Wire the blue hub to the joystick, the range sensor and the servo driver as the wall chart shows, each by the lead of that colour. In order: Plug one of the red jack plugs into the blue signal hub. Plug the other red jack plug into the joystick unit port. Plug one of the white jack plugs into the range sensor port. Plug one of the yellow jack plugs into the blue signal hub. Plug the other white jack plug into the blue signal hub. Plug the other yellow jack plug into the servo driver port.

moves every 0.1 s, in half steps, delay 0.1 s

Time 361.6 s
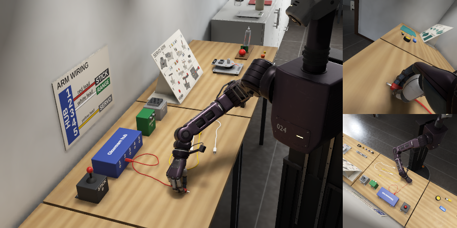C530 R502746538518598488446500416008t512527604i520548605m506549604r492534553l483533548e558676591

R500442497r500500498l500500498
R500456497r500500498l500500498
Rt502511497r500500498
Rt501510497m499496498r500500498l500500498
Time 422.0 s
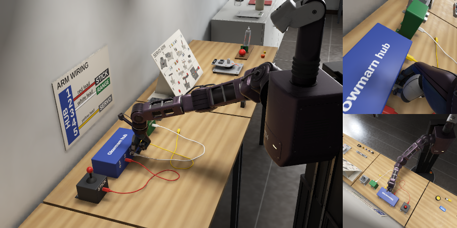C530 R453739589460585464541551576006t511529604i521547606m505549605r492536547l481535542e525670570

R499498499t501511497i498494498m500495498
R499498499t500499500i501501500m499501500
Rt501497500i504502500m499503500
Rt501496500i502505500m499505500
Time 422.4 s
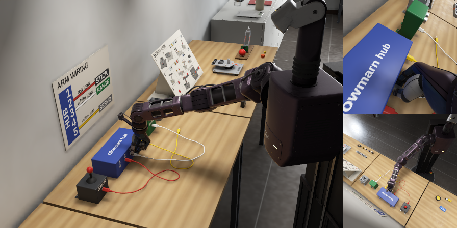C530 R453739589461585464541551576009t510528604i519549606m505550605r492536547l481535542e524670570

R503498500t502492500i501512499m500510500r500500501l500499503
R511488503i500509499m500507500r500498506
R524476505t501496500i500505499m500503500l501499505
R545462504t501500500r500499502l501499502e557482559
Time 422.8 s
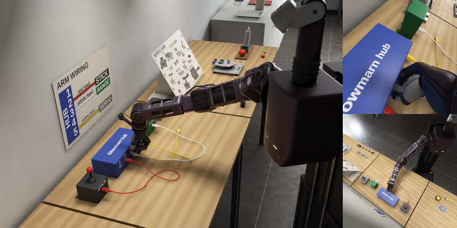C530 R453739589461585464541551576022t512522604i521556606m505557605r492536548l481534544e525670570

R562452501i500499500m500499500r500500502l500500501e570462577
R567442492l500500501e569438578
R564434483e559428568
R560430476r500500502l501499503
